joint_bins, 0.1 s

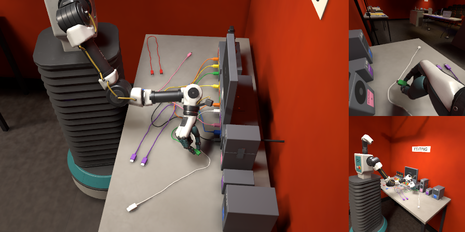R joints 22 23 72 -27 -101 142, 431 -563 67, 32 -45 -83, -81 -59 1, 4, tips 15 31 124, 16 57 126, 6 45 63, -10 43 57, -22 42 51. Torso joints 366. Base. Camera 252 -1311 1089, 9 67 -73, 99 -13 0

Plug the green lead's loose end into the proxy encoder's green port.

123 123 138 124 134 118 0 128 128 128 128 128 128 128 128 127 128 128 127 128 128 128 128 128 128 128
